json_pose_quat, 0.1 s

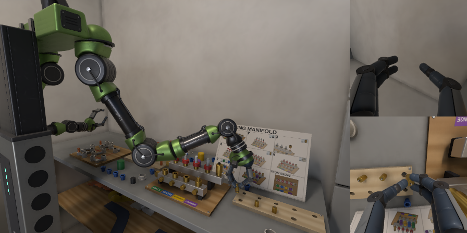R 363 -711 87, 0 5 -100, -4 100 5, 2, tips 0 -9 143, 12 10 145, -12 10 145. L 394 220 285, 88 0 47, 47 0 -88, 44, tips 0 31 145, 12 -30 147, -12 -30 147. Base. Camera -349 -887 481, 81 56 -17, 57 -82 0
{"right": {"position": [0.363, -0.711, 0.087], "rotation": [0.000, 0.019, -1.000, -0.024], "gripper": 0.002, "thumb": [0.000, -0.009, 0.143], "index": [0.012, 0.010, 0.145], "middle": [-0.012, 0.010, 0.145]}, "left": {"position": [0.394, 0.220, 0.285], "rotation": [0.606, -0.365, 0.366, -0.605], "gripper": 0.044, "thumb": [0.000, 0.031, 0.145], "index": [0.012, -0.030, 0.147], "middle": [-0.012, -0.030, 0.147]}, "base": [0.000, 0.000, 0.000]}

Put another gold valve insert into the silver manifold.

{"right": {"position": [0.340, -0.662, 0.122], "rotation": [0.001, 0.019, -0.999, -0.026], "gripper": 0.000, "thumb": [0.000, 0.009, 0.134], "index": [0.012, -0.008, 0.136], "middle": [-0.012, -0.007, 0.137]}, "left": {"thumb": [0.000, 0.032, 0.145]}}
